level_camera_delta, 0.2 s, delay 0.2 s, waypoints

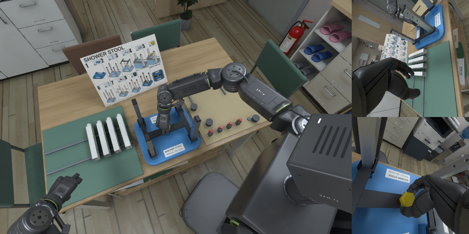R -32 830 384, 2 99 17, -12 17 -98, 36, tips 13 14 104, 19 61 105, 5 64 105, -8 34 55, -18 33 49. L -357 691 76, -33 94 12, -38 -1 -92, 35, tips 13 -16 105, 20 -63 106, 5 -63 106, -8 -34 56, -18 -33 50. Base. Camera 1683, 2 88 47, 100 -2 0

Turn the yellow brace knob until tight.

R498500500501610500483t502520496i500492499m500490498r500500496l501500497 L500500500500500501501t500500500r500500500l500500499 B500500500
